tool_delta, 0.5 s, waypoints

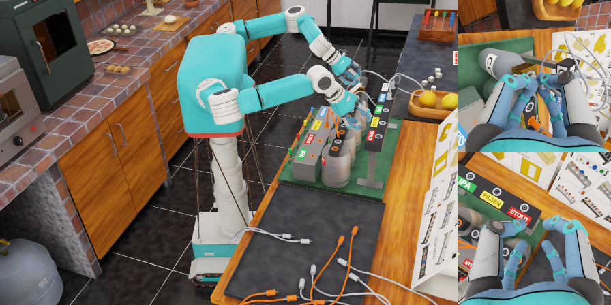R 330 833 1244, 62 78 7, -45 43 -78, 36, tips 0 -25 123, 25 0 123, 0 25 124, -25 0 123. L 424 937 1683, 68 70 -21, 71 -57 41, 5, tips 0 13 121, 3 0 116, 0 -6 116, -15 0 121. Base. Camera 1138, -7 59 80, 99 11 0

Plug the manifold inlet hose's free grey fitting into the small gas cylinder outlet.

R501500501500500500501t500500500i500500500m500500500r500500500 L509489515501501500495t500471474i471500469m500531468r542500457 B500500500
